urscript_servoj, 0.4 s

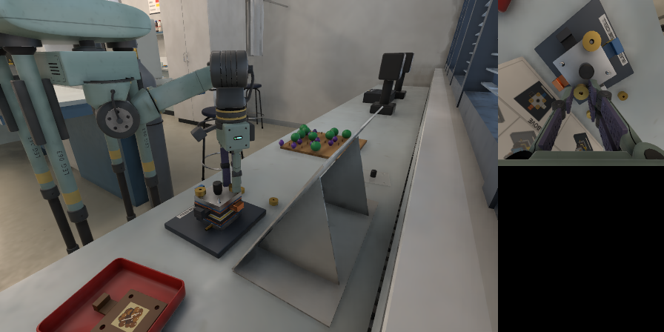R joints -66 107 78 118 69 92 71, 635 26 112, 0 0 -100, -82 58 0, 25. Torso joints 562. Base. Camera 953 -372 386, -52 75 -42, 82 57 -1
servoj([-1.1478, 1.8746, 1.3696, 2.0556, 1.2091, 1.6020, 1.2426])
rq_move(202)
set_torso([0.562])
set_base([0.000, 0.000, 0.0000])

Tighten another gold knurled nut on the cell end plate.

servoj([-1.1179, 1.7600, 1.3075, 2.0570, 1.2752, 1.7131, 2.1501])
rq_move(211)
set_base([0.000, 0.000, 0.0001])
